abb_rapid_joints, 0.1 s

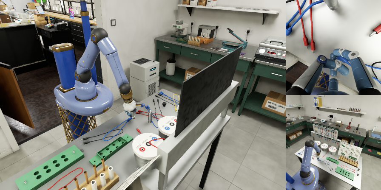R joints -10 28 1 130 -143 -22 -110, 407 131 32, 2 25 -97, -6 -97 -25, 12, tips 0 28 100, 7 4 143, -6 3 143. Torso joints 580. Base. Camera 1102 -564 794, -57 64 -51, 75 67 2
MoveAbsJ [-10.4,28.0,1.1,129.5,-142.8,-22.5,-109.6], vmax, fine, tool0;
g_MoveTo 12.4;
Set_thumb [0.0,27.6,100.4];
Set_index [6.7,4.3,143.4];
Set_middle [-6.1,3.4,143.4];
Set_torso [580.0];
Set_base [0.0,0.0,0.0];

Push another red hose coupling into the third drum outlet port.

MoveAbsJ [-10.4,25.1,1.5,132.4,-143.4,-22.9,-110.7], vmax, fine, tool0;
g_MoveTo 8.8;
Set_thumb [0.0,27.5,100.5];
Set_index [-3.7,2.2,137.9];
Set_middle [4.0,3.0,138.2];
